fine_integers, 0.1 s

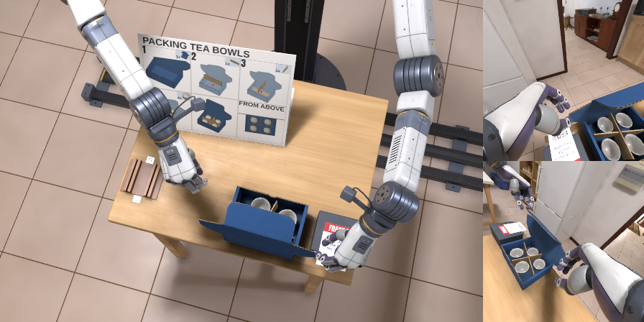R 624 -194 238, 0 28 -96, 94 32 9, 12, tips 15 33 125, 23 60 125, 6 60 125, -10 40 66, -21 39 59. L 763 118 214, -9 -49 -87, -98 18 0, 14, tips 15 -32 124, 24 -61 125, 6 -61 125, -10 -40 66, -22 -39 60. Base. Camera 1000 18 1478, -32 -9 -94, -12 99 -5
62376,-19397,23833,-17043,-24182,-3402,1191,1511,3338,12478,2326,6022,12494,621,6037,12539,-972,4007,6598,-2102,3939,5934,76263,11814,21360,17324,-20787,4631,1439,1491,-3199,12411,2370,-6133,12504,592,-6144,12512,-958,-3977,6643,-2161,-3946,5958,0,0,0

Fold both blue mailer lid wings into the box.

65435,-20245,23584,-19021,-21376,-4477,1163,1512,3349,12478,2325,6029,12493,618,6025,12537,-975,4016,6566,-2121,3941,5915,76551,11544,21152,17384,-20708,4684,1513,1489,-3246,12426,2380,-6214,12527,589,-6206,12530,-959,-3983,6598,-2151,-3946,5963,7,11,3
